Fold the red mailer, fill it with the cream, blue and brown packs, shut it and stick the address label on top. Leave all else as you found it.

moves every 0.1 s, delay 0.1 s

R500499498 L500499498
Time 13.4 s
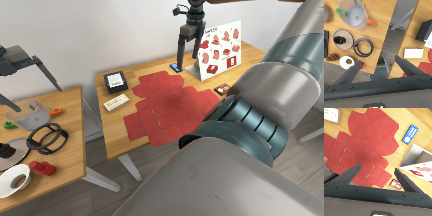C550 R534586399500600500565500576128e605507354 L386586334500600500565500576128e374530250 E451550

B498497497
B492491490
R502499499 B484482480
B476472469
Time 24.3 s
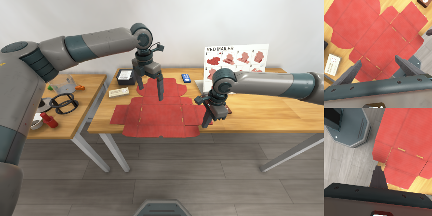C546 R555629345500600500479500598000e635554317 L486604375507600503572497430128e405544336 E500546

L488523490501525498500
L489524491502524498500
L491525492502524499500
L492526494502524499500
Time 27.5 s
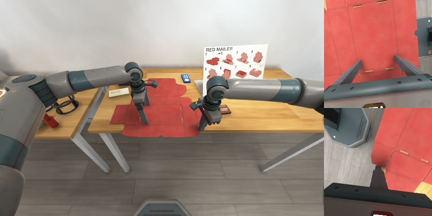C546 R553636346501600500478500598000e632559321 L480635372514599500501500400128e395565333 E500546

R492485501515502504500
R489480501519506505500
R485476500519511505500
R480475499513516504500
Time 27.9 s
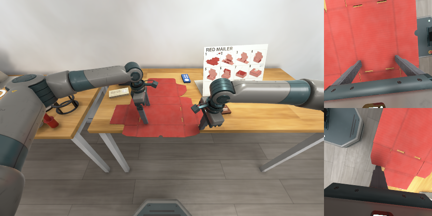C546 R551631346499598518485482597000e634557318 L480635372513599500501500400128e395565333 E500546

R476478499507519504500
R475487499501517508500
R476497499497513513500
R476505500493506518500e511512489
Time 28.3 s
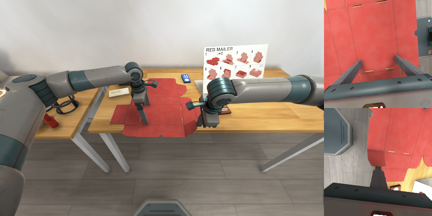C546 R546625345497597524505476597000e632556322 L480635372514599500501500400128e396565334 E500546

R473508500490500519500e511514489
R465503501488494516500e499509500
R457499501487490512500e485505513
R453504501488490508500 Le500507499
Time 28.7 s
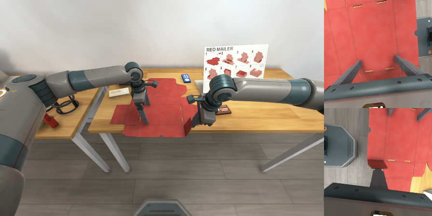C546 R535627345479597510505490599000e632560321 L480635372514599500501500400128e395565333 E500546

R455513501490493505500
R463521500493497503500
R474525500
R485519500
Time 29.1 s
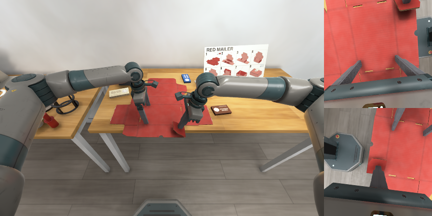C546 R523632345475597500499500600000e622564328 L481635372514599500501500400128e396564333 E500546

R494509500
R503491501
R510479504
R515474520501498498500
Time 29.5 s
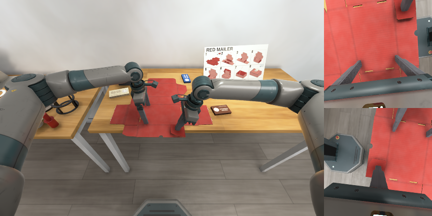C546 R522632345475597500499500600000e622564328 L481635372514599500501500400128e396564333 E500546

R518478538501496495500
R520486552501495493500
R522492557501494493500
R527497556501494492500
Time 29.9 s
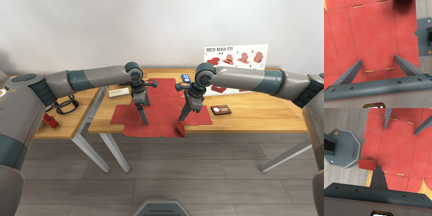C546 R529626359480598499494499600000e621559329 L481635372514599500501500400128e396564333 E500546

R532500554501494492500
R535503553501494492500e491492506
R537505552501494492500
R537506552502494492500
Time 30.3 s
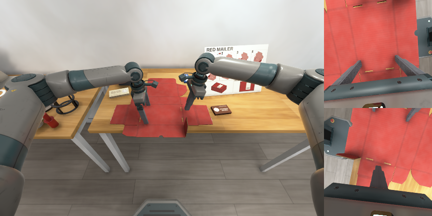C546 R539626377489599499487500599000e618557331 L480635372514599500501500400128e396564333 E500546

R537506552502494492500
R538506552502494492500
R536505549502495492500
R526504535501496494500
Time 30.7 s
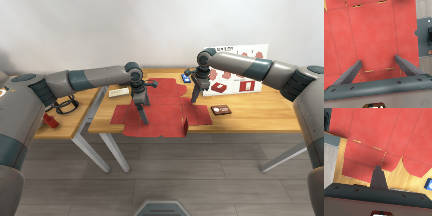C546 R551628394497600499480500598000e613556334 L480635372514599500501500400128e396564333 E500546

R514502519501498496500
hold
hold
hold
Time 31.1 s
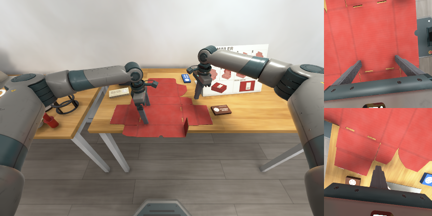C546 R555629398500600500478500598000e610556335 L480635372514599500501500400128e396564333 E500546

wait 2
R500501501
R500502501
hold
R499501501
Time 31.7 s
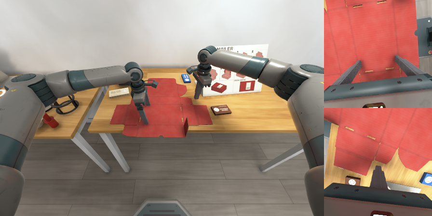C546 R555629399500600500478500598000e610556335 L480635372514599500501500400128e396564333 E500546

hold
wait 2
R500511500
R499520500e497509501
R499524500e498510500
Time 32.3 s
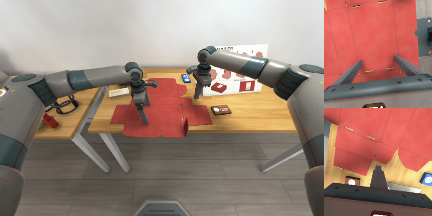C546 R555630399500600500478500598000e610558335 L481635372514599500501500400128e396564333 E500546

R497519500
R493512500
R490505500
R491501500
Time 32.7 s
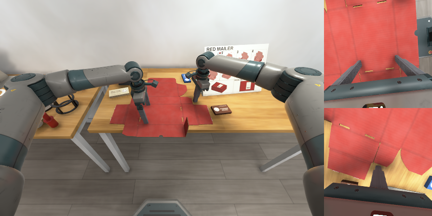C546 R553636399500600500478500598000e609559336 L480635372514599500501500400128e396564333 E500546

R494500500
R495498500
R495495500501500501500
R494491500508501503500
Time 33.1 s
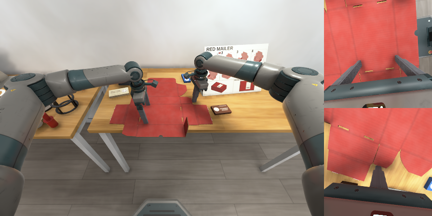C546 R552636399501600500479500598000e608559336 L480635372514599500501500400128e395564333 E500546

R493486500515502504500
R489481499519506505500
R485477498518510504500
R480476498513516503500
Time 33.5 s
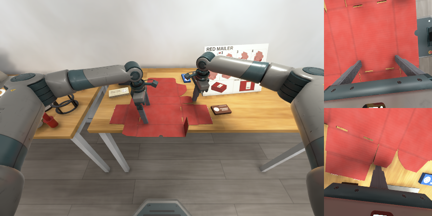C546 R552631399499599516483484597000e616557332 L480635372513599500501500400128e395564333 E500546

R476478497506519504500
R475487498500517508500
R477497499497513513500e498505501
R477505499493506517500e501512499
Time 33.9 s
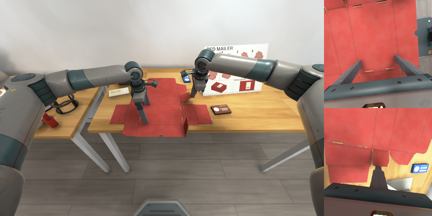C546 R546624399499597524503476597000e615555332 L480635372514599500501500400128e396564333 E500546

R473509499491500519500e499516500
R465505500488494516500
R457501501487490512500
R452505501488490508500
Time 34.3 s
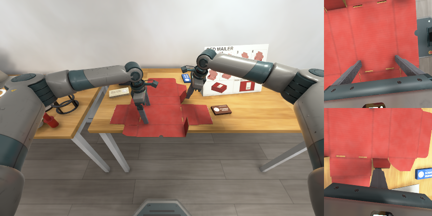C546 R537626398480597513507488599000e612560334 L480635372514599500501500400128e395564333 E500546

R454513501490493505500
R464522500493497503500
R474525500 L498513498500501500474
R485519500 L490499498500503501500
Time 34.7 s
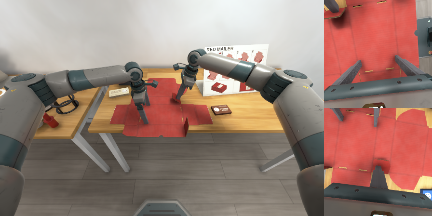C546 R523631398474597500499500600000e600564339 L481635372514599500501500400128e396564333 E500546

R494509501 L479484499500505503460
R504491500e501493501 L467475508500506504474
R508480497e508487498 L460470518501507504471
R499478485501500498500 L456480529501507504500
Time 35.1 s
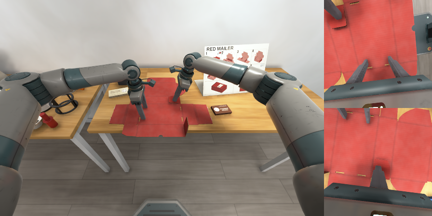C546 R521633397474597499500501600000e600563337 L474631372511599499496500400062e392559330 E500546

R484486472501500497500 L456491536501508505475
R470495462500499495500 L457498542501508505500e500494500
R464500458500500495540 L456502544501507505474e505495503
R463501457500500495540 L456503544501507505500
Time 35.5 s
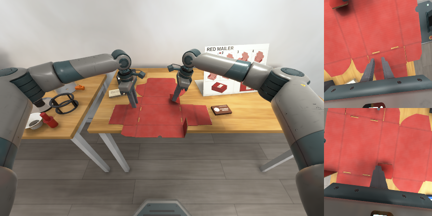C546 R516628389478597500499500600000e600560338 L459627384506600499487500401012e390557330 E500546

R463500457500500495540 L459502541501507505500
R464500457499500495540 L471501529
R465500459499499495540
R475500471499500496534 L495500505
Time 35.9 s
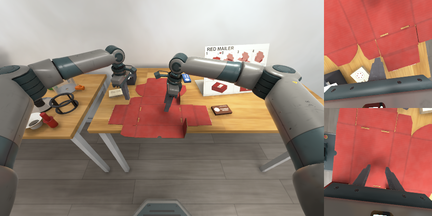C546 R504628375484599500500499600082e592559341 L447628396502600499480499402000e392556331 E500546

R487500483
L500499499501500501500
hold
hold
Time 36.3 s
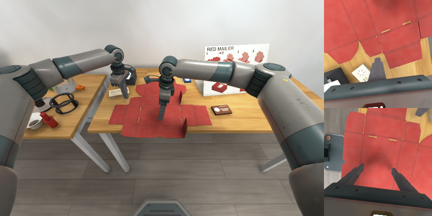C546 R500628369487599500500500600106e589559342 L446628397501600499480500402000e392556331 E500546

hold
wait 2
R501499498 L502499499
hold
hold
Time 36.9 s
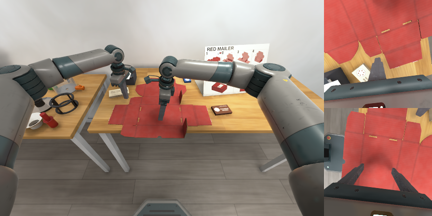C546 R500628369486599500500500600106e589559341 L446628397500600500480500402000e392556331 E500546

hold
hold
R497510498e498504500 L498511498
R494521497501500501500 L496521497
R494529497 L496524497
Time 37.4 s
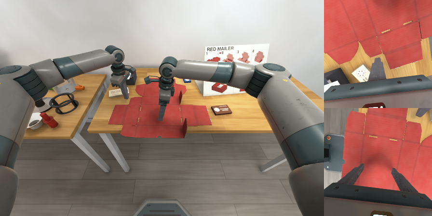C546 R499631369486599500500500600106e589560342 L446631397500600500480500402000e392558331 E500546

R497528498 L500519498
R499519498 L506511499
R500516498 L510504499
L509502500
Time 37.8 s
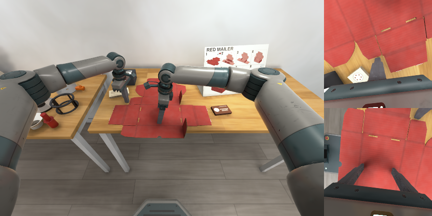C546 R498635369486599500500500600106e588563342 L446636397500600500480500402000e393561332 E500546

L506499501
L505498501
L505495501502500499500
L506490501508500498500
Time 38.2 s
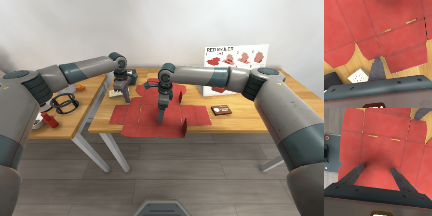C546 R498635369486599500500500600106e588563343 L447636397499600500480500402000e394561332 E500546

L508485500515498496500
L511480500519494495500
L515476499519490495500e477491487
L520475498513485496500
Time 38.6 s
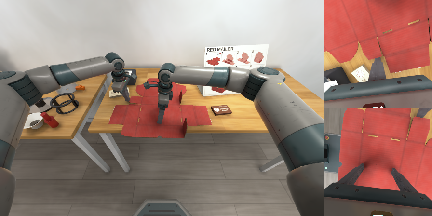C546 R498635370487599500500500600106e588563343 L448631397501598518486518403000e386559328 E500546

L524477497507481496500
L525487497500482492500
L524497498497487487500
L524505499493494483500
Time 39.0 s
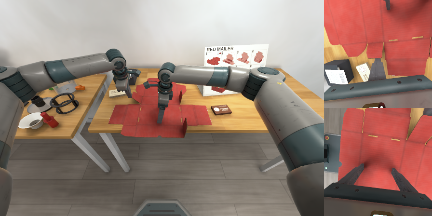C546 R498635370486599500500500600106e587563343 L454624397503597524507524403000e386556328 E500546

L527508499490500482500
L535504500488506485500
L544500500486510488500
L547504500488510492500e540506521
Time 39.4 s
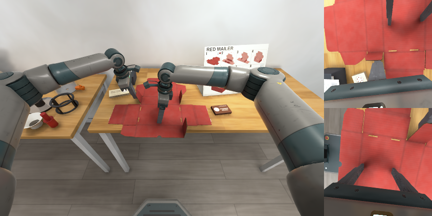C546 R498635369486599500500500600106e588563343 L464626397521597511506510401000e390561330 E500546

L546513500490507495500
L536521500494504497500
L526525500
L514519500499500499500
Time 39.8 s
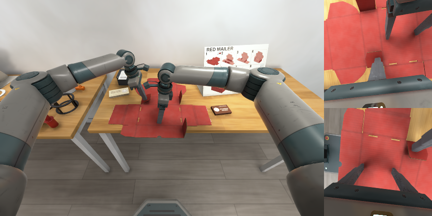C546 R498635369486599500500500600106e587563342 L477632397526597500500500400000e401565335 E500546

L506508500
L496490500
L489479497500500500500
L485474481500502502500
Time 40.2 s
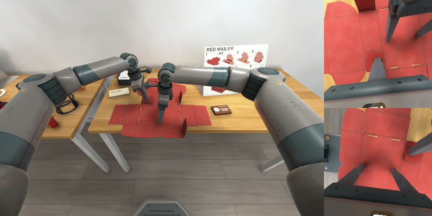C546 R498635369486599500500500600106e587563342 L477631396526597500500500400000e401565335 E500546

L484479462501504505500
L484487448501505507500e469486486
L480492443500506508500
L475496443500506508500
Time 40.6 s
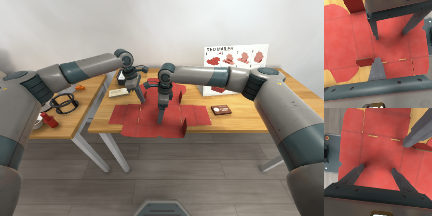C546 R498635369486599500500500600106e588563343 L472625382520598501496502400000e391560331 E500546

L469500445499506508500
L464503448500506507500
L462505450500506507500
L460506451500506508500
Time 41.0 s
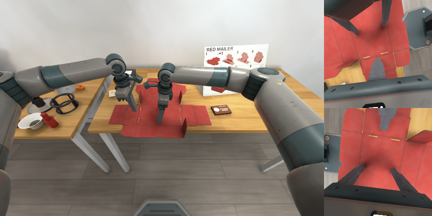C546 R498635369486599500500500600106e588563343 L462626365512599501489502401000e379559323 E500546

L460507452499506508500e469494476
L459507452499506508500e469495474
L461506455499506508500
L472504467
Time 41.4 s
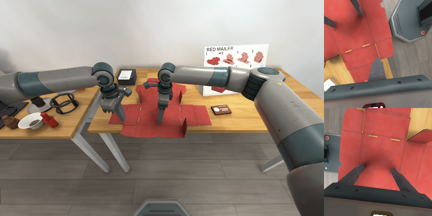C546 R498636370486599500500500600106e588563343 L448628349503600501482501402000e369558315 E500546

L486503482499503503500
L495501494
hold
hold
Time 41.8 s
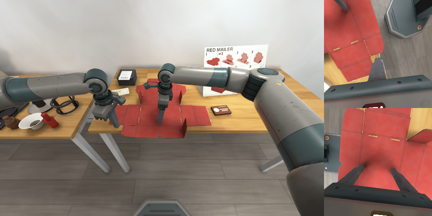C546 R498636370486599500500500600106e588563343 L445629344500600500479500402000e366558312 E500546

hold
hold
hold
L501500501
hold
hold
L500500501
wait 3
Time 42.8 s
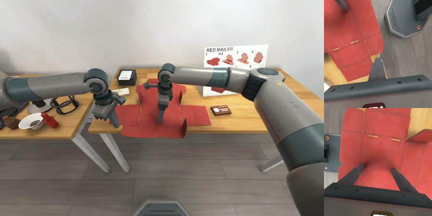C546 R498636370486599500500500600106e588563343 L445629345500600500479500402000e367558312 E500546

L500511500
L500521500
L501524500
L502520500
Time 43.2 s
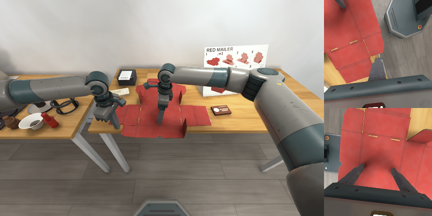C546 R498636370486599500500500600106e588563343 L445634345500600500479500402000e367561312 E500546

L507511501501500500500
L510505500
L510500500
hold
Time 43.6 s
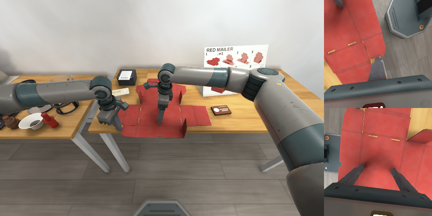C546 R498636370486599500500500600106e588563343 L447637345500600501479501402000e368562314 E500546

L505498500
L504495500501500499500
L505490499507500498500
L507485499514498496500
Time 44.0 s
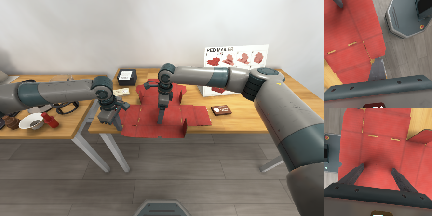C546 R498636370487599500500500600106e588563343 L447636345499600502480502402000e369562314 E500546

L511481499519494495500
L515477498519490495500
L519476498513485496500
L523478497506481496500e516492516
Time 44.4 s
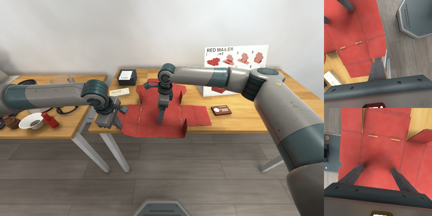C546 R499636370487599500500500600106e588563343 L449629345500597523490523403000e367560312 E500546

L524487498500483492500
L523497498496487487500
L522505499493494483500
L525507500490499482500
